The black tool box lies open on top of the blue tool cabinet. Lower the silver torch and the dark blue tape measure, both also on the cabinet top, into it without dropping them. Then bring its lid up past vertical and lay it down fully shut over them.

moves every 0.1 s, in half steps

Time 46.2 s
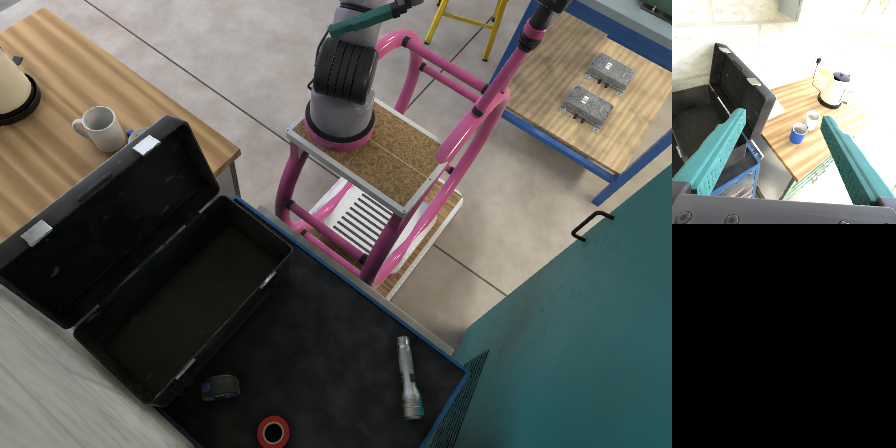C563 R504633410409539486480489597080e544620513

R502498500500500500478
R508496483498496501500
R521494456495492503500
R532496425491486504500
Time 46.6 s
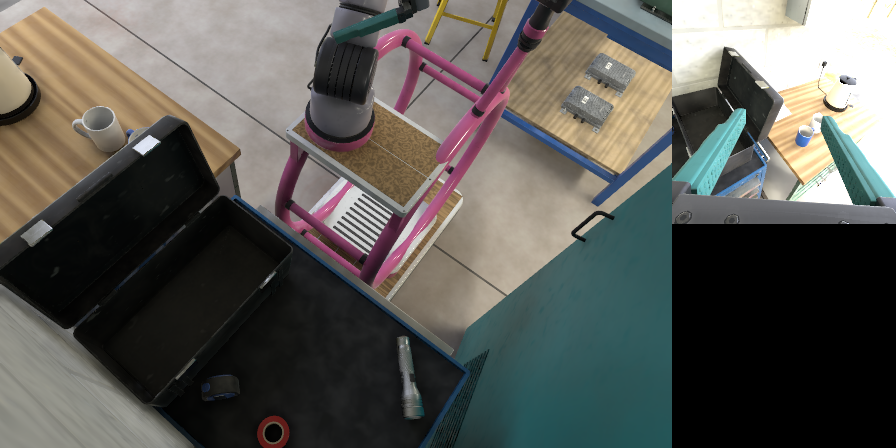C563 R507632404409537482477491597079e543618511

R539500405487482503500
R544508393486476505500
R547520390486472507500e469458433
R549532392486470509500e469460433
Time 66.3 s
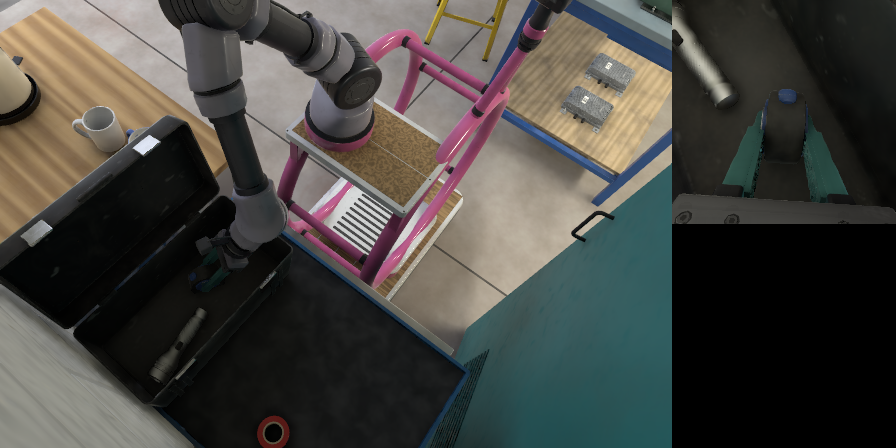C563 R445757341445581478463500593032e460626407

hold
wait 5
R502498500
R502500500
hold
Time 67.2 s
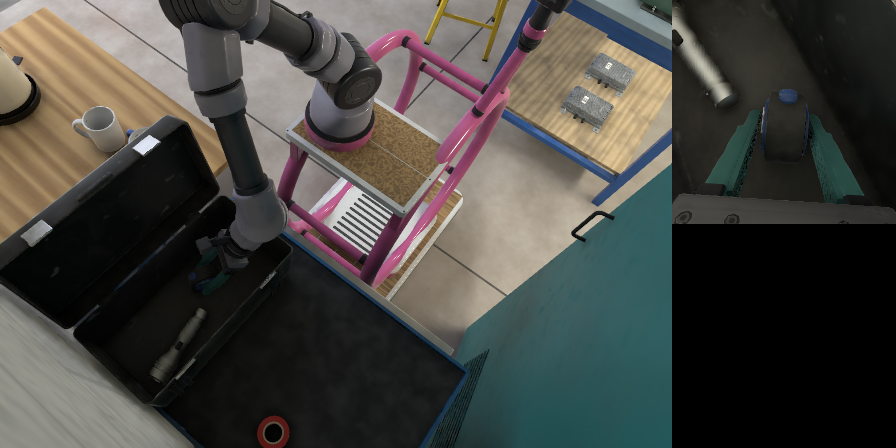C563 R445757341445581478463500593048e460626407

hold
hold
R502470500
R502438500500500500478
R502408500e549442555
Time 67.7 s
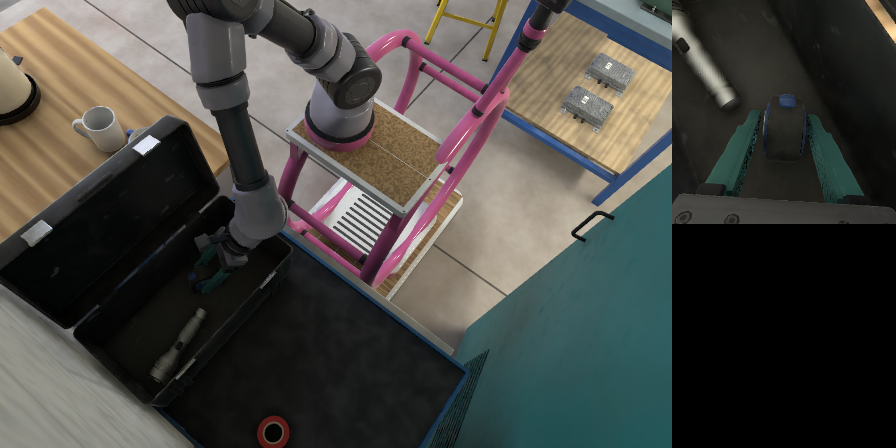C563 R445751341445581478463500593048e464622410

R502398500499498498500e555438569
R502388499490494491500e562434591
R505384495481490485500e571436606
R505388497476488480500
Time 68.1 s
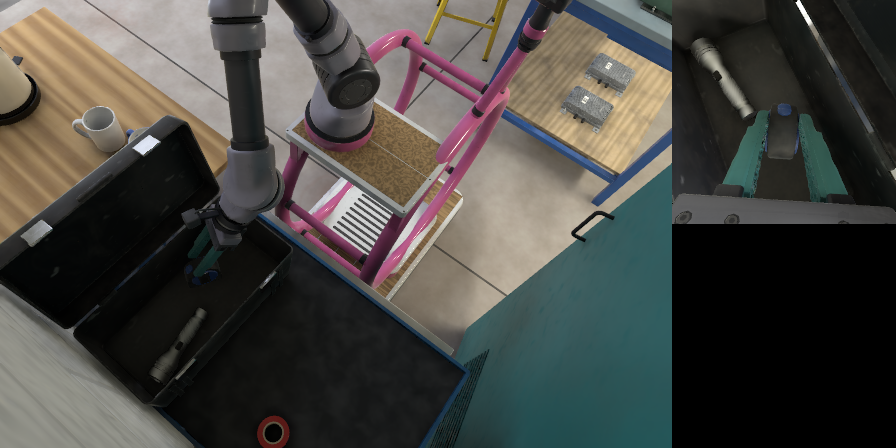C563 R445730340451582471460508591032e476609427

R505396497476488480493
R502408499478490482504
R500420498479490487500
R498428500480492489500
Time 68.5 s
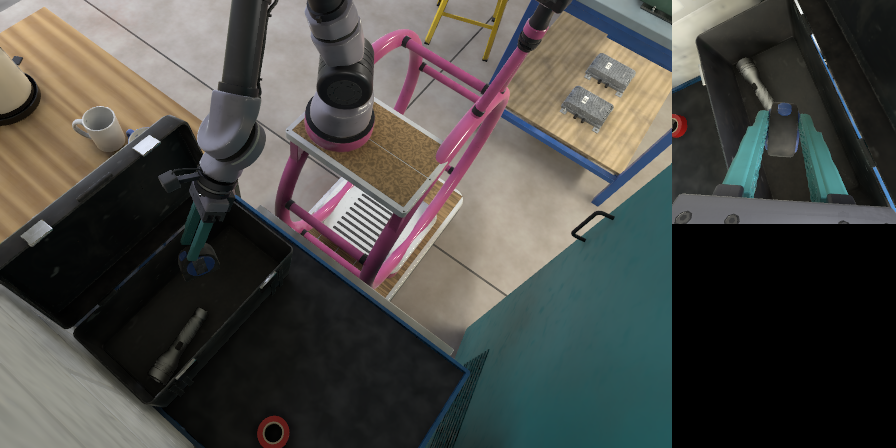C563 R446712340465582455456528585027e488602444

R498430500480492489500
R495432503482492489500
R495456505489494493500
hold
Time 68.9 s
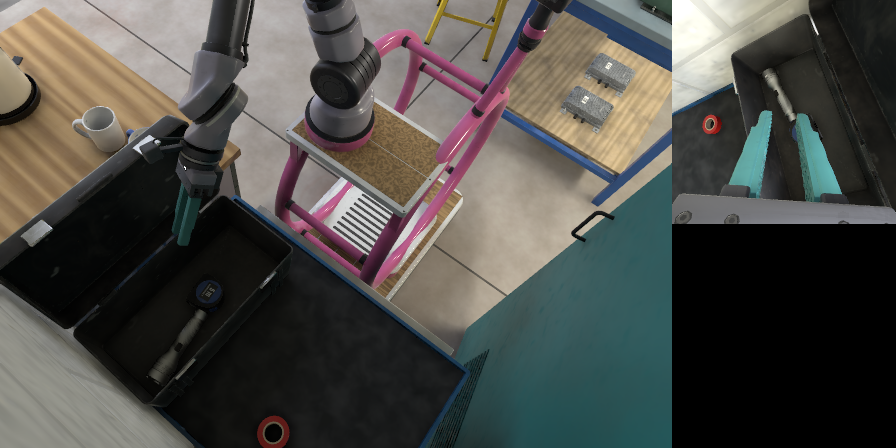C563 R444699340472578444454540579026e483604459

R505498497
hold
hold
R509524498505492503540
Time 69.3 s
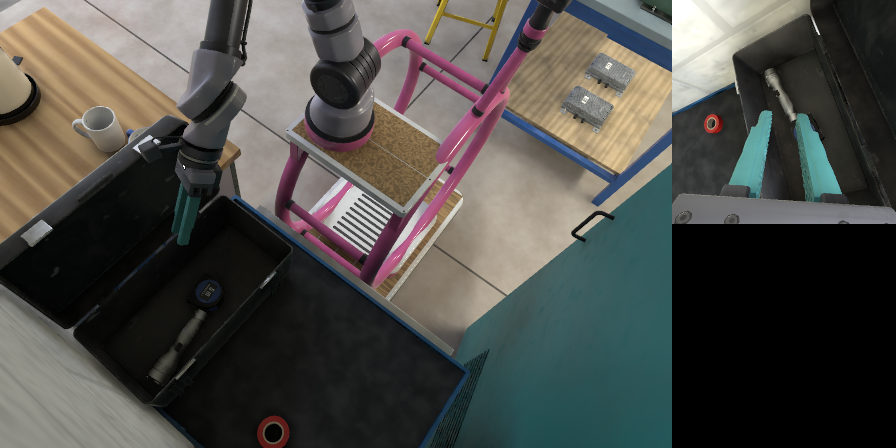C563 R445699340473578444453540579026e483604459

R517552496513484507540
R522572493518478511540
R522574495521476513540
R519576496523472514522
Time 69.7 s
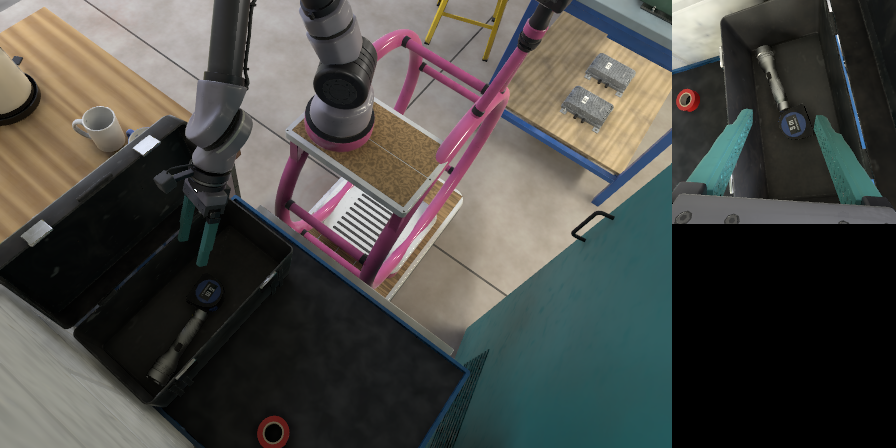C563 R448714339475583451438526575066e480605449

R519574496525472514500
R517574496523472514500
R516574494523472514500
R512576495521476513500
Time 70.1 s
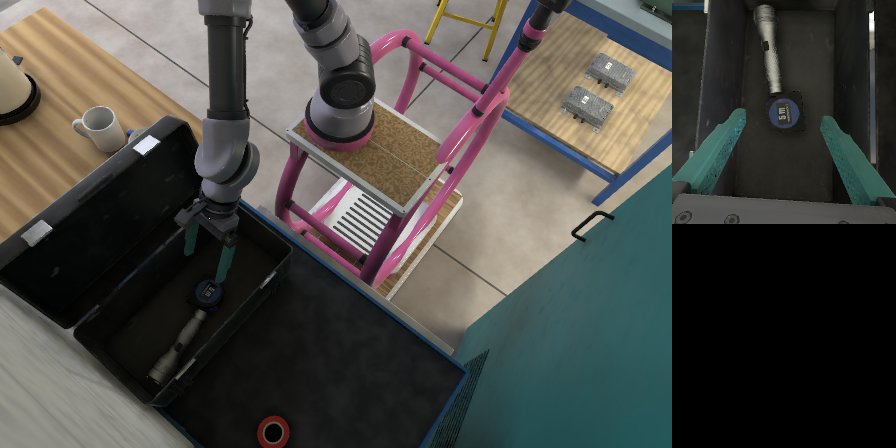C563 R451730338476588460423507563080e472609438

R508572494518480511500e456534442
R505544495511488507500
hold
hold
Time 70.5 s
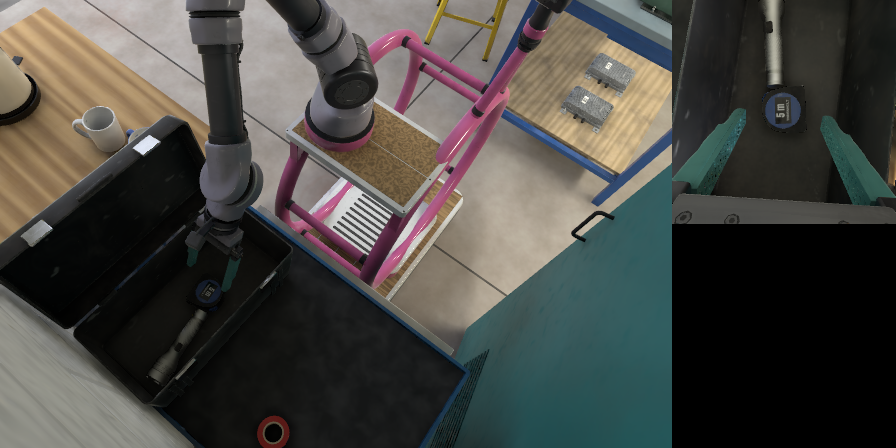C563 R452738337475590464418500558080e466614429

R504498501500500500500
R502502500
R499526496
R494552490
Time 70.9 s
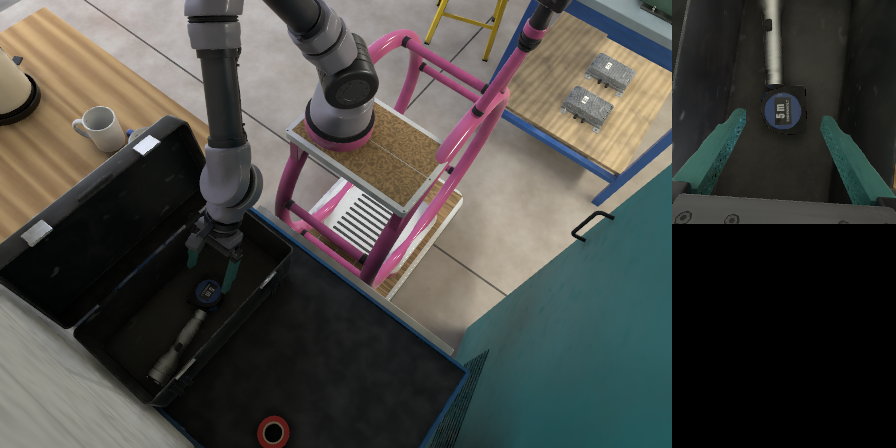C563 R451742336475590464418500557080e465614428

R493568486
R493566488e455544458
R494556490e457542467
R496546493
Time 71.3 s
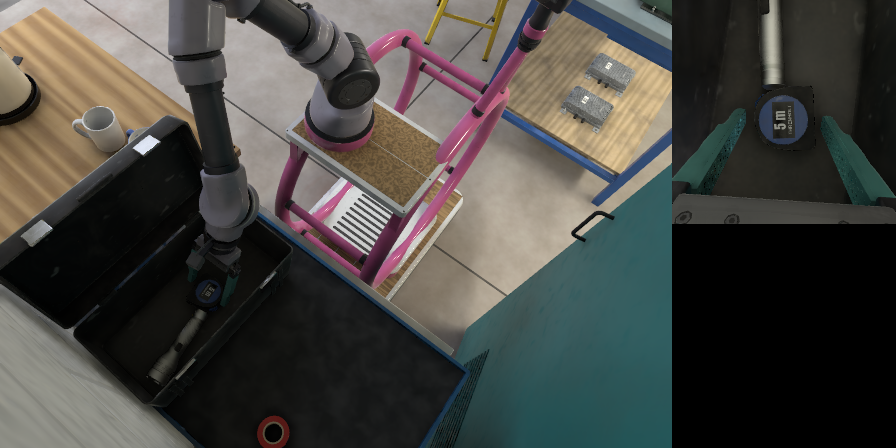C563 R449755334475590464418500558080e457623419

R498536493
R499526496
R500514498
hold
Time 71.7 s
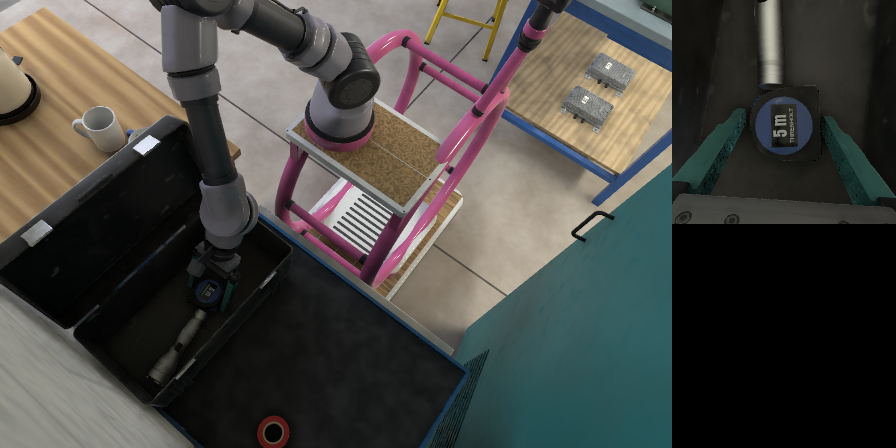C563 R449760333475590464418500557080e453628416

hold
R502496500500500500460
R502498500500500500460
R502498500500500500460
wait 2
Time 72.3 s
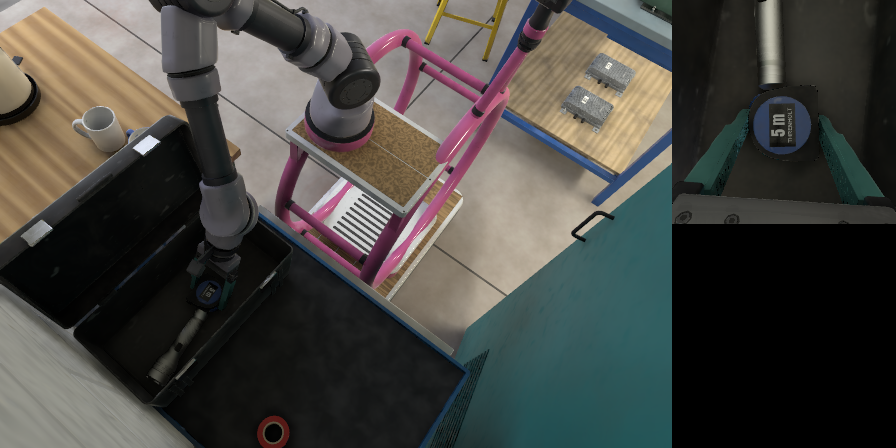C563 R449760333475590464418500557068e453628416

R502496500500500500490
R502496500500500500490
R502496500500500500490
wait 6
R504496501
hold
hold
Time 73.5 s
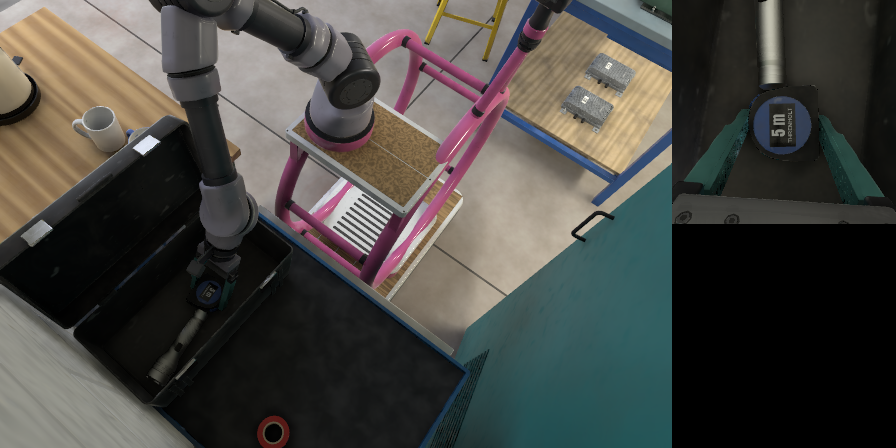C563 R449760333475590464418500558068e453628416

R505476503
R508454508
R511432513500504502500
R511424515500508500500e550450539
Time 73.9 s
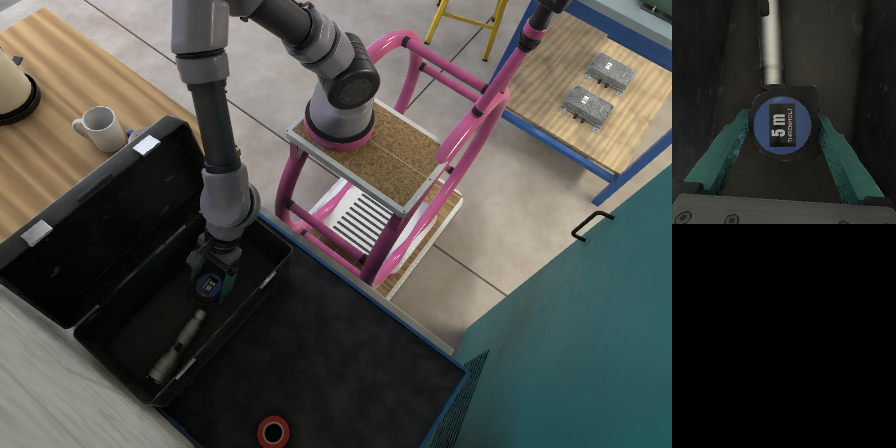C563 R450751334474590465419500559068e458622419

R512418517500514500500e554450542
R512420519500518500500e554454540
R514424518500518502500
R511436515500514500500
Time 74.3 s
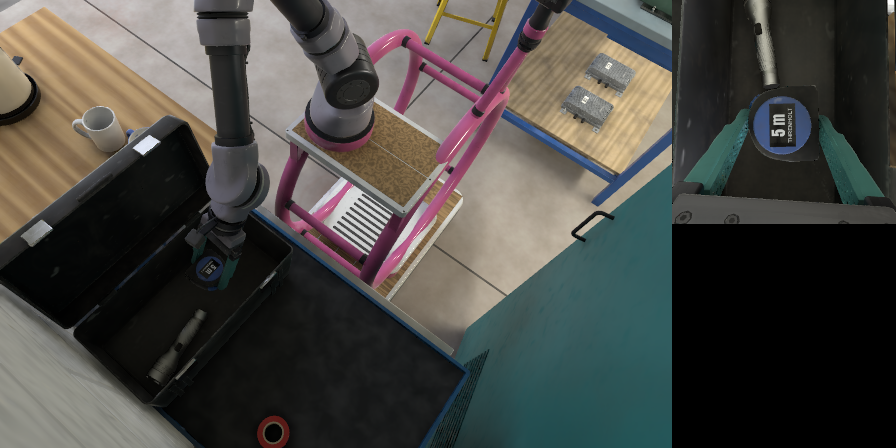C563 R452736338470590468427500568068e470612428

R508460508500508500500
R503482503
hold
hold
hold
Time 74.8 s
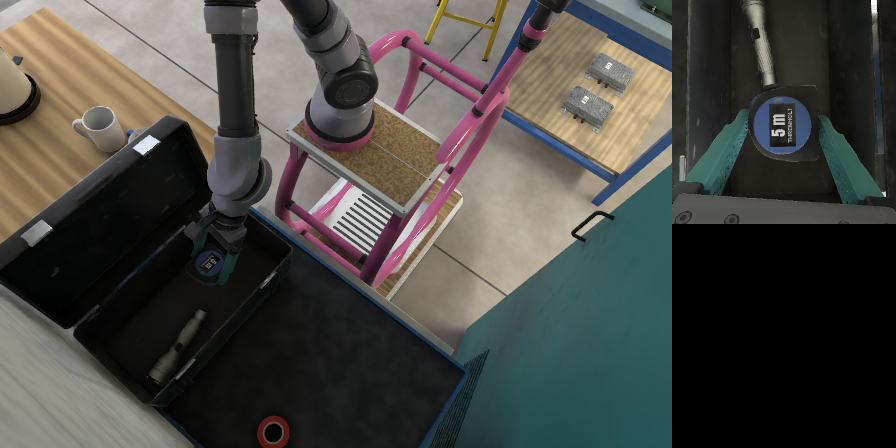C563 R453732338470590469428500569068e473610430

hold
R502498500
hold
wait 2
R502528500500504500500
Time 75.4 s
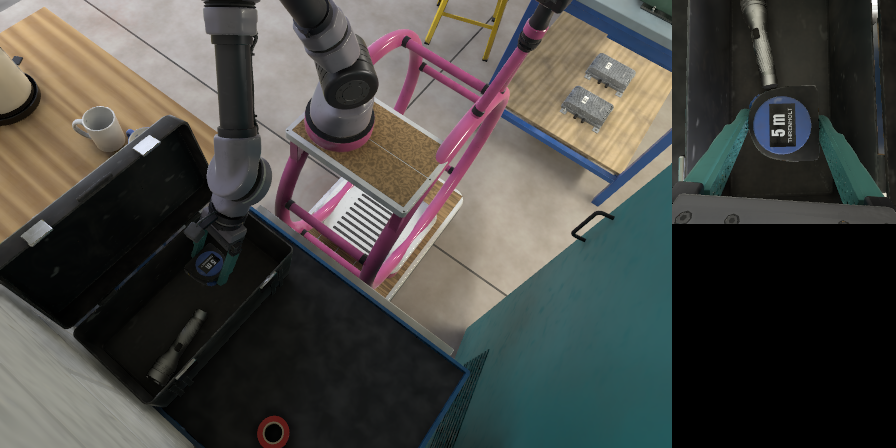C563 R452733338470590469428500570068e473610430

R501558502500508500500
R502576500500510500500e461534447
R504572501500508502500e459540449
R503568503500506502500
